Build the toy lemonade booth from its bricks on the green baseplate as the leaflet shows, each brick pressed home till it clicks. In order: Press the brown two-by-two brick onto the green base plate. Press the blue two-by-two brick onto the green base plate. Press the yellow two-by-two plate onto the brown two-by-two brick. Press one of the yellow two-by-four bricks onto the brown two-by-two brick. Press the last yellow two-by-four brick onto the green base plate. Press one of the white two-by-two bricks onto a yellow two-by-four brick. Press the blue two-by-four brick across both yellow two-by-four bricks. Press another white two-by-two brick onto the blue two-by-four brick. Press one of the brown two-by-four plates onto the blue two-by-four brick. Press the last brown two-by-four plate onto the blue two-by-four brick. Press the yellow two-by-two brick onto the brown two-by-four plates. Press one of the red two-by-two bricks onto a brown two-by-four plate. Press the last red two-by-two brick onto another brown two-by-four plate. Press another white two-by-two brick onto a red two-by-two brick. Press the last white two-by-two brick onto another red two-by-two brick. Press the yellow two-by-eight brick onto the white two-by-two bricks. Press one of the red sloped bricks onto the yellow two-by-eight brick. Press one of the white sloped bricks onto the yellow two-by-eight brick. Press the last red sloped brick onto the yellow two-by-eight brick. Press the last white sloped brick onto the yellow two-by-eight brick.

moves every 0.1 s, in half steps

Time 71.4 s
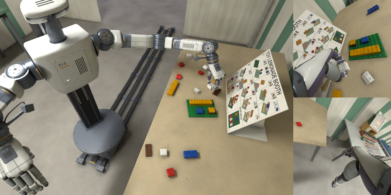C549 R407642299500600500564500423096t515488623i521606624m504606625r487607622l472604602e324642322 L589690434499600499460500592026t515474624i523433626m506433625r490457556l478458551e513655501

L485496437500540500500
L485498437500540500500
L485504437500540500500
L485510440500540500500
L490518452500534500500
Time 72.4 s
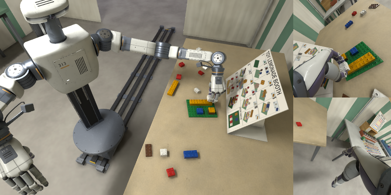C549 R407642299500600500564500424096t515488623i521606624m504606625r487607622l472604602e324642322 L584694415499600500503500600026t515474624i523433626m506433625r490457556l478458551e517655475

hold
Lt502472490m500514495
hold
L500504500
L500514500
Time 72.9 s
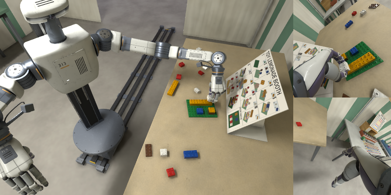C549 R407642299500600500564500423096t515488623i521606624m504606625r487607622l472604602e324642322 L584694415499600500503500600026t514474624i524433626m507433625r490457556l478458551e517655475

L500516500
L500510500
hold
hold
L499504502500496500500
L499508502498494499500
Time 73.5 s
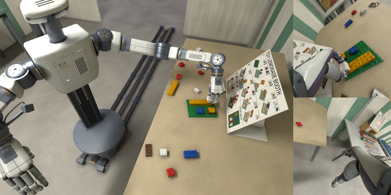C549 R407642299500600500564500423096t515488623i521606624m504606625r487607622l472604602e324642322 L584696415499600500502500600026t514474624i524433626m507433625r490457556l478458551e517656475

L501510503
L502508501
L501508498500498500500
L499508497
L500512500
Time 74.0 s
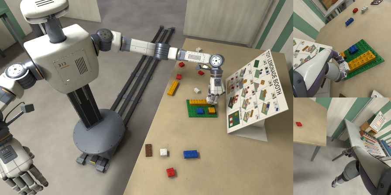C549 R407642299500600500564500423096t515488623i521606624m504606625r487607622l472604602e324642322 L584698415500600499499501600026t514474624i524433626m507433625r490457556l478458551e517658477

L500516500
L500522500
L500528500
L502524501
Lt504471490i499515496m498514495
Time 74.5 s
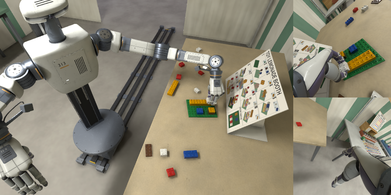C549 R406641299500600500564500424096t515488623i521606624m504606625r487607622l472604602e324642322 L584700415500600498499502600026t514474624i523434625m507433625r490457556l478458551e516659477

hold
hold
L500512500t502485496i499507498m500507498
L498504499500500500500t499500500i499500500m501500500
L498500499t500502500i499498500m501498500
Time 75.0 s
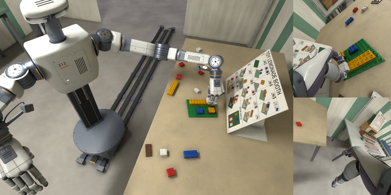C549 R407642299500600500564500423096t515488623i521606624m504606625r487607622l472604602e324642322 L584699415500600498499502600028t514476624i524433626m506432625r490457556l478458551e516659477

L500494500t500503500i500496500m500496500
L500482500t501509500i500490500m500490500r500501502l500501501
L498468496t501512500i500488500m500488500r500503503l501502505
L492454483t501508500m500492500r500502506l500501503
L483446466r500501504l501502503
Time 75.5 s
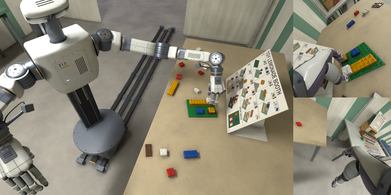C549 R407642299500600500564500423096t515488623i521606624m504606625r487607622l472604602e324642322 L583692413500600498499502600052t515487624i524420626m506420625r490460561l478460555e517657478

L467458435i500499500l501502503e503492483
L455478409502498501500r500500502e501498472
L446498392t500499500r500500502
L446508389r500500502l500500502
L447512390500498500500r500500502
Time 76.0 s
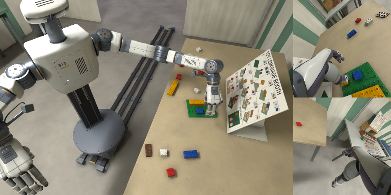C549 R407642299500600500564500423096t515488623i521606624m504606625r487607622l472604602e324642322 L571689390500600499498501600052t515487624i524419626m506419625r490460564l479462558e516657470

L446512392r500500502
L446512392r500500502l500499501
L446514392500498500500
L446514389
L447512390
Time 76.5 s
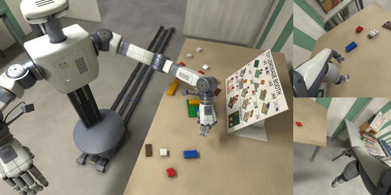C549 R407642299500600500564500423096t515488623i521606624m504606625r487607622l472604602e324642322 L558692362499600499496501600052t515487624i524419626m506419625r490460566l479461560e513659453

L446512392500498500500
L449514396
L453516408
L463516423
L474516447501498498500
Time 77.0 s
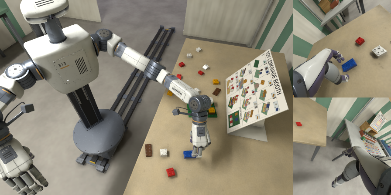C549 R407642299500600500564500423096t515488623i521606624m504606625r487607622l472604602e324642322 L547696340499600500495500600052t515487624i524419626m506419625r490460566l479461560e505657433

L484516469
L494510487
hold
hold
hold
L500520500t500495500i500505500m500505500
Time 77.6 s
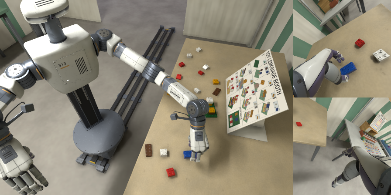C549 R407642299500600500564500424096t515488623i521606624m504606625r487607622l472604602e324642322 L545698337500600500495500600052t515487624i524419626m506419625r490460566l479461560e503656429

L502538501
L502544501t500495500i500505500m500505500
L500530500t500496500i500506500m500505500
L498516499498500499500t500496500i500506500m500505500
Lt500496500i500506500m500505500
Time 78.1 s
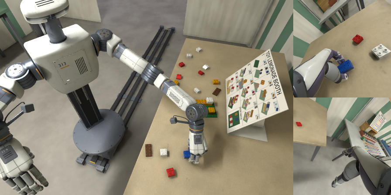C549 R407642299500600500564500423096t515488623i521606624m504606625r487607622l472604602e324642322 L545705337500600500495500600036t515480624i524429626m506428625r490460566l479461560e501659429

Lt500496500i500506500m500505500
Lt500496500i500506500m500505500
Lt500495500i500506500m500505500
L501498503t500499500i500502500m500501500
L501484505t501486497i499507498m500505498r500500499l500500499
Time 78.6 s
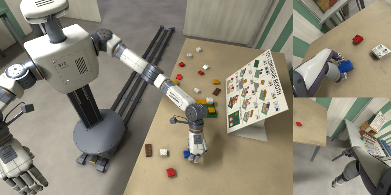C549 R407642299500600500564500423096t515488623i521606624m504606625r487607622l472604602e324642322 L545705337500600499495501600029t515478625i524434626m506433626r490460566l479461560e502660429

L505470515t503473491i498513495m500511495r500500497l501500497e517492518
L514460539500502500500t504465486i497518493m499515493e529496544
L522464567t504466487r500500497l501499497
L529474590499502502500i497519493m499516493r500500497
L533480602499504502500r500500497l500500498
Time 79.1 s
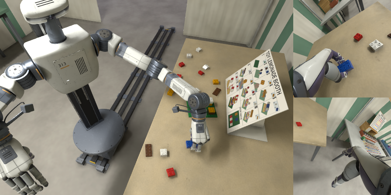C549 R407642299500600500564500424096t515488623i521606624m504606625r487607622l472604602e324642322 L549697349500600499496501600025t515475624i523435626m506434625r490460562l479460556e508661442

L536484609501504503500r500500497l500500498
L536484609501504503500
L535484611t504466487r500499497l500499498
L535486611499504502500
L535486608
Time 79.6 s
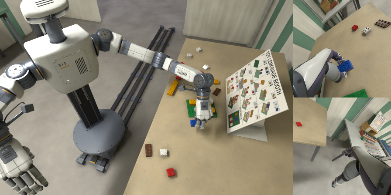C549 R407642299500600500564500424096t515488623i521606624m504606625r487607622l472604602e324642322 L558693376499600499499501600025t515475624i523435626m506434625r491459558l479459553e514663465

L536486609502504501500r499499499l500499498e510486579
L535486608
L536486609502504501500
L535488608r500499499
L535494604499504502500
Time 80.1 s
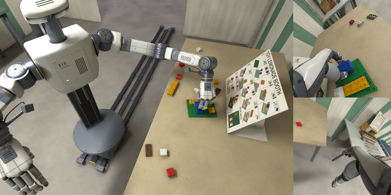C549 R407642299500600500564500423096t515488623i521606624m504606625r487607622l472604602e324642322 L567690403499600499502501600025t515475624i523435626m506434625r490458557l478458551e515660484

L526512579
L516530550
L507536523
L503528507
L500514500
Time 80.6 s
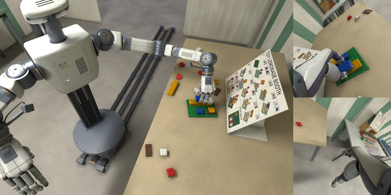C549 R407642299500600500564500423096t515488623i521606624m504606625r487607622l472604602e324642322 L571695415498600499503501600025t515475624i523435626m506434625r490458556l478458551e514661490

hold
hold
hold
L504504500502498501500
L507508500502496501500
L507508500
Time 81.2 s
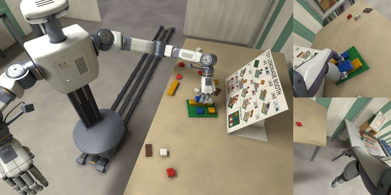C549 R407642299500600500564500423096t515488623i521606624m504606625r487607622l472604602e324642322 L572697415498600500501500600025t515475624i523435626m506434625r490458556l478458551e514661490

L505508499
L503506499
L500508500
L500516500
L500526500
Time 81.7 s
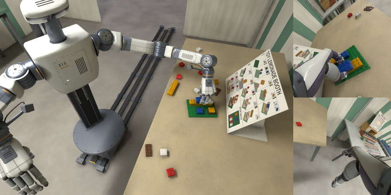C549 R407642299500600500564500424096t515488623i521606624m504606625r487607622l472604602e324642322 L572698415498600499501501600025t515475624i523435625m506434625r490458556l478458551e514662489

L500540500
L500554500
L502552501
L501546503
hold
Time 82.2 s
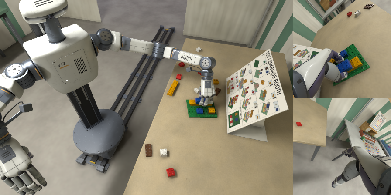C549 R406642299500600500564500423096t515488623i521606624m504606625r487607622l472604602e324642322 L572702415499600498501502600025t514476624i523436625m506436623r490458556l478458551e514664489

hold
hold
L500518500502500501500t502482495i499509498m500507498
L501504498t501500500i500501500m500501500
L501500498t500502500i500498500m500498500
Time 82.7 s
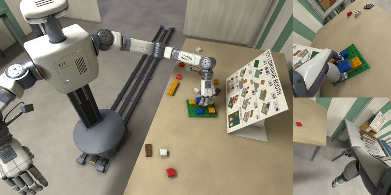C549 R407642299500600500564500424096t515488623i521606624m504606625r487607622l472604602e324642322 L572701415499600499501501600028t515478624i523435625m506435624r490458556l478458551e514664489

L500496500499500502500t500503500i500496500m500496500
L499484502t500508500i500489500m500489501r500501502l500501501
L498468499t500511499i500486500m500486501r500503503l500502505
L495446492t500507500i500490500m500491501r500501506l500501504
L487432483t500502500r500500504l501502504
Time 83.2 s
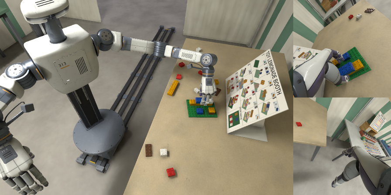C549 R407642299500600500564500424096t515488623i521606624m504606625r487607622l472604602e324642322 L572694414498600498501502600053t515488624i523421625m506421625r490460561l478460555e514662489

L467436459m500499500r500500503l501501504e507480493
L446452432501498498500m500499500r500500502l501501504
L432478412t500499500r500500502l500500502
L427500404r500500502l500500501
L426514403r500500502
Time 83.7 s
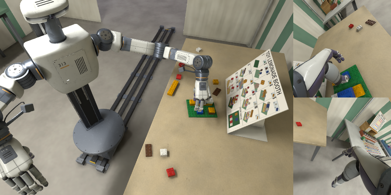C549 R407642299500600500564500423096t515488623i521606624m504606625r487607622l472604602e324642322 L557687395499600499500501600052t515487624i523420625m506420625r490460565l478461559e515661484

L426514406500498500500r500500502
L426514406
L425514405500498500500
L425516405
L426516406500498500500e491512434
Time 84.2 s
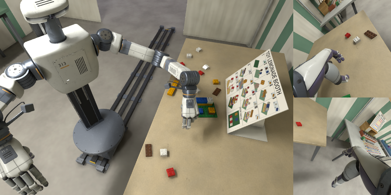C549 R407642299500600500564500423096t515488623i521606624m504606625r487607622l472604602e324642322 L538690371499600500498500600052t515487624i523420625m506420625r490460566l479461559e514666470

L426516406e489508430
L427514404501498498500
L425516405
L428516407500498500500
L437518419
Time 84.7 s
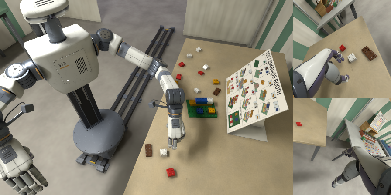C549 R407642299500600500564500423096t515488623i521606624m504606625r487607622l472604602e324642322 L520694348499600500497500600052t515487624i523420625m506420625r490460566l479461559e509668451

L447518433
L464518455
L477516472
L491512488
hold
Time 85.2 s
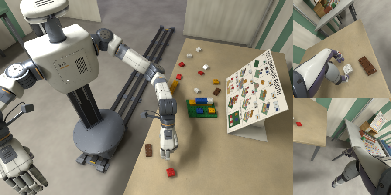C549 R407642299500600500564500424096t515488623i521606624m504606625r487607622l472604602e324642322 L513698339499600500496500600052t515487624i523420625m506420625r490460566l479461559e505670442

hold
hold
L499518502t500495500i500505500m500505500
L499536502501498498500
L499542502t500495500i500505500m500505500
